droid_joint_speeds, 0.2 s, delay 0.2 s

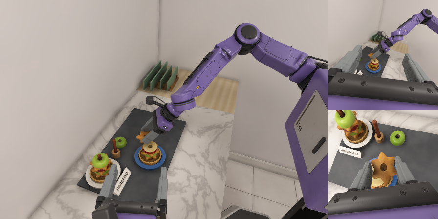R joints 110 17 54 90 60 44 56, 629 -9 126, 58 23 -78, 37 -93 0, 52. L joints 144 61 16 89 53 -84 96, 538 283 332, 21 -98 -7, -98 -21 6, 94. Torso joints 742. Camera 438 504 709, 18 -75 -64, -96 -27 5

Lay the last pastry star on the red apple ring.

[0.01, -0.01, 0.00, 0.03, -0.03, 0.02, 0.04, 0.46, 0.02, 0.01, -0.01, 0.01, -0.01, 0.00, 0.00, 0.00, 0.000]
